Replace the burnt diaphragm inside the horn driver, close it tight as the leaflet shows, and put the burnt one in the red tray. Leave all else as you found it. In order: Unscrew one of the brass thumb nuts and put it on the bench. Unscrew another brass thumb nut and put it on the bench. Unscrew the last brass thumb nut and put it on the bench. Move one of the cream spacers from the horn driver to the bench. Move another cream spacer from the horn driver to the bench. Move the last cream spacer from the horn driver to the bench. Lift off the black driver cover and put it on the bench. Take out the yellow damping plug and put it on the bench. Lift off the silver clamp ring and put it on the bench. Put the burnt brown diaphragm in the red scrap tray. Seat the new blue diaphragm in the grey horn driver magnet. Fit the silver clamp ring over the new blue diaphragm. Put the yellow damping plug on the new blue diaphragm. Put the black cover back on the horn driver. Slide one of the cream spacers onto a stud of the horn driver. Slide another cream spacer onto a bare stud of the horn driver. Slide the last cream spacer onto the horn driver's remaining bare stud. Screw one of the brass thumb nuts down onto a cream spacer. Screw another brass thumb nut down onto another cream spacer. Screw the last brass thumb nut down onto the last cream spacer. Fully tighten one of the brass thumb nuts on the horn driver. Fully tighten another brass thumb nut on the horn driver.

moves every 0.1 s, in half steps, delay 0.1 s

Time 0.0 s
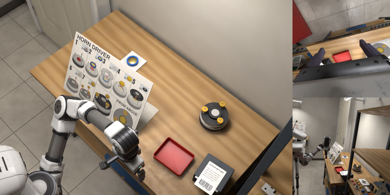C559 R482802361500600499431501572110e424788415

hold
R500498500
R500492500e500492500
R500484500e500484500
R500476500e500474500
R500470500e499468502
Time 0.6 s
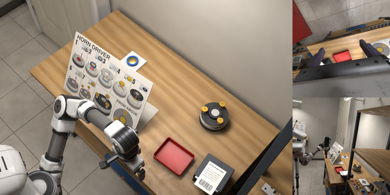C559 R482800361500600499431501572110e424785415

R500460500e499460502
R500454500e500454500
R500448500e501452498
R500444500e502450496
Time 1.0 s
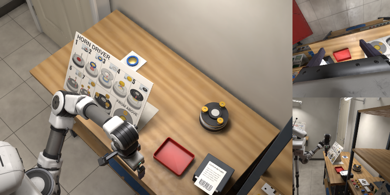C559 R482791361500600499431501572110e424776414

R500446500e502450496
R500450500e501452498
R500454500e500454500
R500454500e500454500
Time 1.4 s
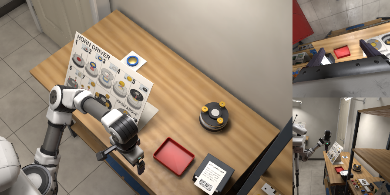C559 R482781361500600499431501572110e424766414

R500454500e500454500
R500456500e500456500
R500458500e500458500
R500460500e500458500
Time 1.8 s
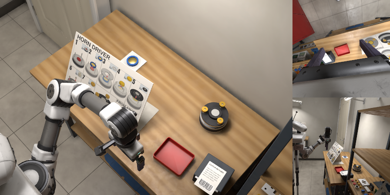C559 R482771361500600499431501572110e424757414

R500456500e500456500
R500456500e500456500
R500458500e500456500
R500460500e499458502
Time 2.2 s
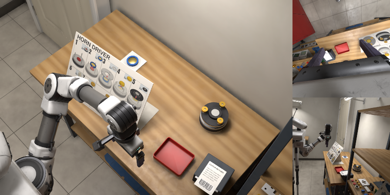C559 R482763361500600499431501572110e424748414

R500456500e500456500
R500454500e500456500
R500456500e500456500
R500456500e500456500
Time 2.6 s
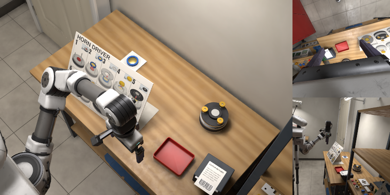C559 R482754361500600499431501572110e424739414

R500458500e500456500
R500456500e500456500
R500456500e500456500
R500458500e500456500
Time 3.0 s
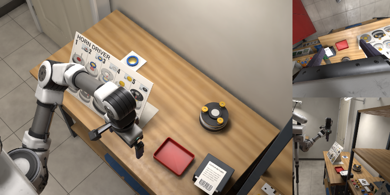C559 R482745361500600499431501572110e424730414

R500456500e500456500
R500456500e500456500
R500454500e500456500
R500456500e500456500
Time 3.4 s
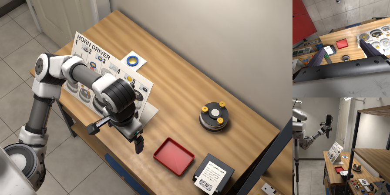C559 R482736361500600499431501572110e424721414

R500456500e500456500
R500458500e500456500
R500458500e500456500
R500460500e499458502
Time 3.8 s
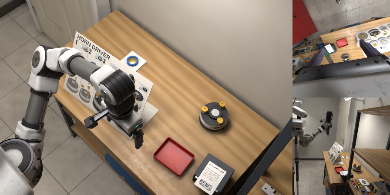C559 R482727361500600499431501572110e424713414

R500464500e500460504
R500472500e500466504
R500480500e499476502
R500490500e500488500
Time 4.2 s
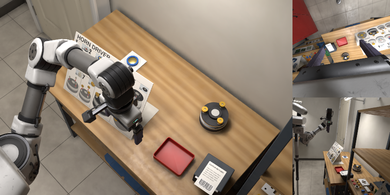C559 R482721361500600499431501572110e424706415

hold
hold
hold
B503501500
B512505501
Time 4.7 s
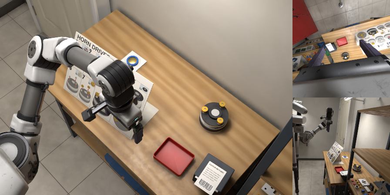C559 R482720361500600499431501572110e424705415

B526512503
B539518504
B550523505
B556525506
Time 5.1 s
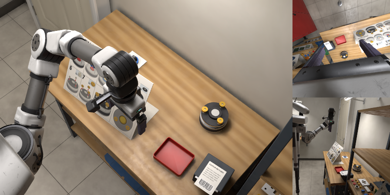C559 R486720373500600499430501572110e429705430

B559526507
B557526506
B552524505
B544520504
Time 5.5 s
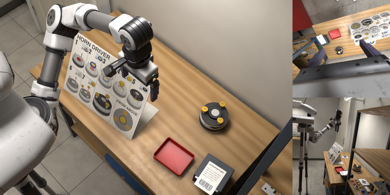C559 R494720400500600499429501571110e436705454

B532514504
B519508502
hold
hold
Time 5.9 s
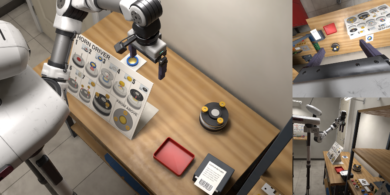C559 R498720413500600499429501570110e439705465

hold
hold
hold
hold
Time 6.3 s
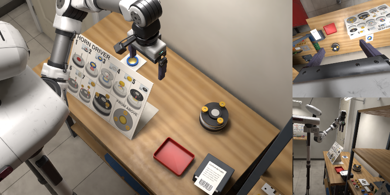C559 R498720412500600499429501570110e439705464

hold
E499501
E491516
E476543
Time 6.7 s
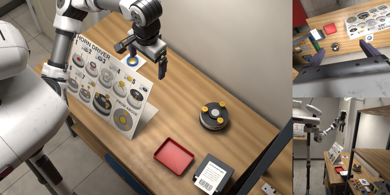C559 R498720412500600499429501570110e439705464

E460571
E452584
E457574
hold
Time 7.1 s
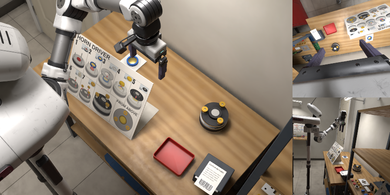C559 R498720412500600499429501570110e439705464

hold
hold
hold
hold
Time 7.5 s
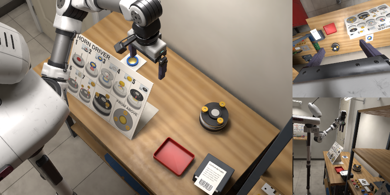C559 R498720412500600499429501570110e439705464

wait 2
R515510507502500501460
R532522512502502501460
R553544519502504501460
R566562524500506500500
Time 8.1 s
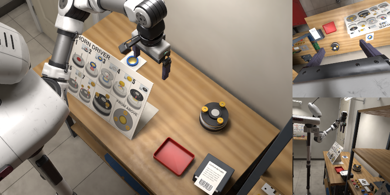C559 R504724414500600500430500571110e442707465

R571576527500508500500
R571582527501510498460
R567586526501512498460
R563588525501512498466
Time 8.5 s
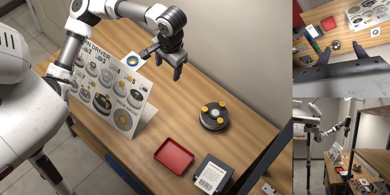C559 R518740420500600500434500575070e450717467

R560590522501514498500
R558592521501514498500
R558594521500514500500e527546507
R556594522500514500500
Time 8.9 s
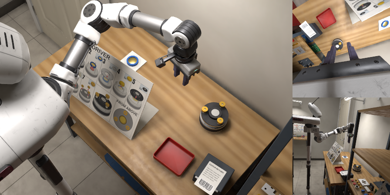C559 R529757424500600500441500581035e455724469

R554594522500516500500
R552596521501516498500
R553598519501514498500
R551598519501514498500
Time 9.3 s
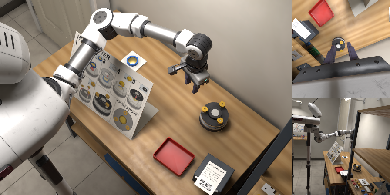C559 R541779429500600500451500587035e463737469

R549598518500514500500
R546598519500514500500
R545598517501512498500
R543600516501510498500
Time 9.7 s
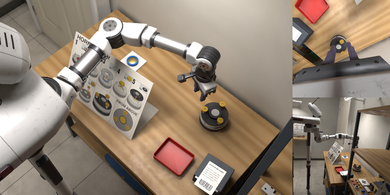C559 R550799432499600500459500591035e468748468

R539600515501508498500
R534598513501506498500
R522578509501506498500
R511556504
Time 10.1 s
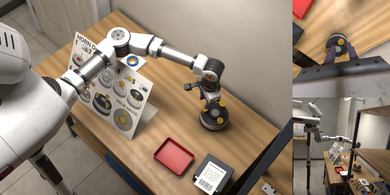C559 R557818435500600500464500593035e473757466

R506528502
hold
R500500500500500500500
hold
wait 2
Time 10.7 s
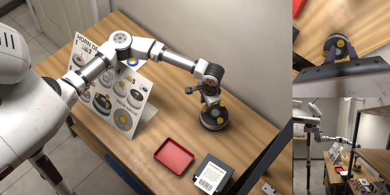C559 R558822435500600500464500593035e473759465

Re501454496
R499498502e505426491
Re505414485
Re507424479
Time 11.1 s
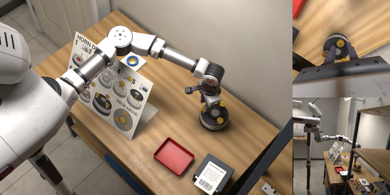C559 R558822435500600500464500593035e474748464

Re508430475
Re509434471
Re511434466
R501498503e509444467
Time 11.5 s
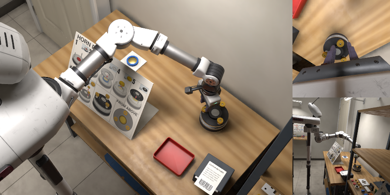C559 R558822435500600500464500593035e475737460

Re504468480
hold
hold
hold
R501502496
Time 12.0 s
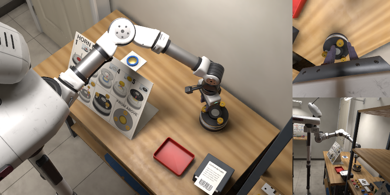C559 R558822435500600500464500593035e476730455

R501506492e501512504
R500512494e501522509
R501520498e501526511
R500526500
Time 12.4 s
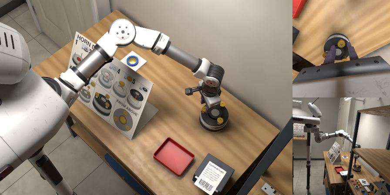C559 R558824434500600500464500593035e477733457

R501528498
R501524498
R500518500500500500476
hold
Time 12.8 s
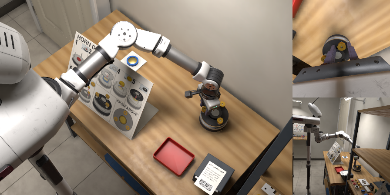C559 R558829434500600500465500593035e478736457

hold
hold
hold
R500500500500500500500
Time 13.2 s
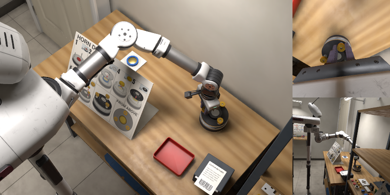C559 R558829434500600500464500593023e477736457

R500500500500496500500
R500500500500482500500
R500500500500464500500
R500500500500444500500e500502500
R500500500501426498500e499506504
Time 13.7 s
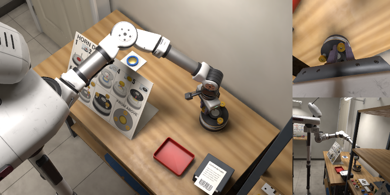C559 R558829434500600500450500587023e478736457

R502500501501408498500
R502500501501394498507
R502500501501386498500e501494496
R502500501499380497500e496504505
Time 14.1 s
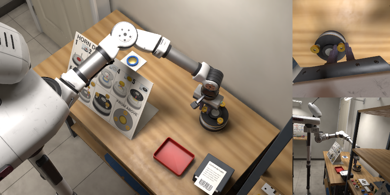C559 R558829434499600500407499538023e478736456

R502500501501378498500
R500500500501376498500e496506505
R502500501501376496500
R502500501501376496500e497500503
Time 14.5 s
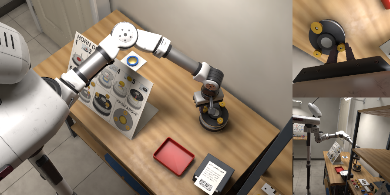C559 R558829434499600500406499465023e478736457

R502500501501378498500e499502502
R502500501501378498500
R502500501501378498500e497500501
R502500501501376496500
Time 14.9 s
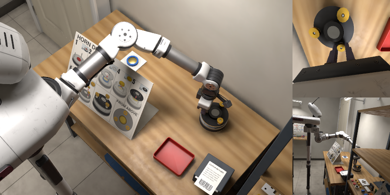C559 R558829434499600500465500406023e478736457

R502500501501376496500e501496498
R502500501501376498500e499502502
R502500501501378498500
R502500501501378498500e500500500
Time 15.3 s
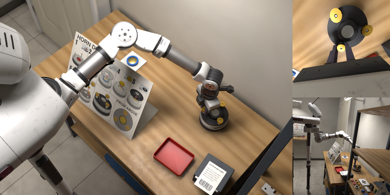C559 R558829434499600500557500418023e478736457

R502500501501376498500e499504502
R502500501501376498500
R502500501501376498500e500500500
R502500501501386498500
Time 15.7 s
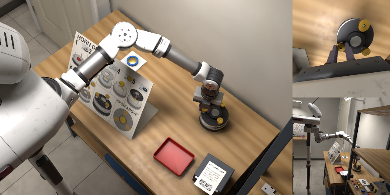C559 R558829434499600500599501490023e478736457

R502500501501424498500
hold
hold
hold
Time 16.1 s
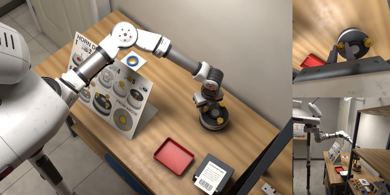C559 R558829434499600500594501533023e478736456

R502500501501500498510
hold
hold
hold
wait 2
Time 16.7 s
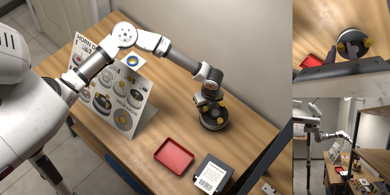C559 R558829434500600500594500534033e478735456

R498500499500526500500
R498500499500572500500
R500500500499606502500
R500502500501620503500
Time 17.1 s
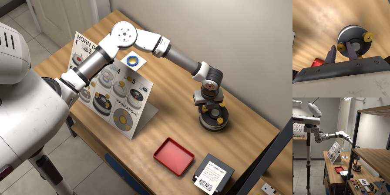C559 R558829434500600500600500493033e477738458

R501502498501622503500
R501502498500624500500
R500500500499622502500
R500500500499622502500
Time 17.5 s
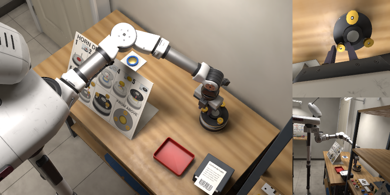C559 R558829434500600500568500427033e477741459

R500500500499622502500
R500500500500622500500
R500500500500624500500
R500500500499624502500
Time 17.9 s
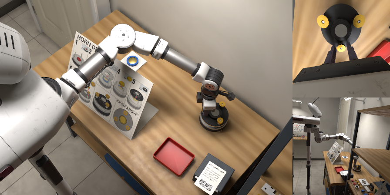C559 R558829434500600500479500402033e476745461

R500500500499622502500
R500500500499622502500
R500500500500622500500
R500500500500622500500
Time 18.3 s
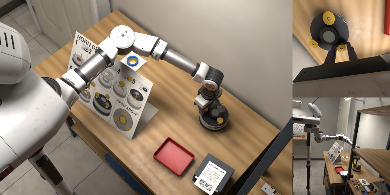C559 R558829434500600500418500443033e475748462

R498502499501622503500
R500500500501624503500
R501500498499624502500
R500500500499622502500
